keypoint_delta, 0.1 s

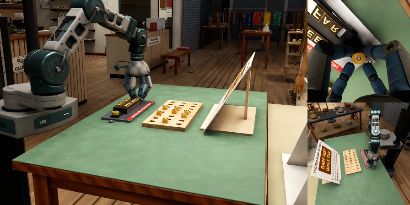R -72 358 1423, 0 100 0, 32 0 95, 32, tips 0 -26 158, 25 0 158, 0 25 157, -25 0 158. Base. Camera 400, 0 27 96, 100 0 0

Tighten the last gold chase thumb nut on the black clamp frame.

R500499500527500499473500502t500500500i500500500m500500500r500500500 B500500500
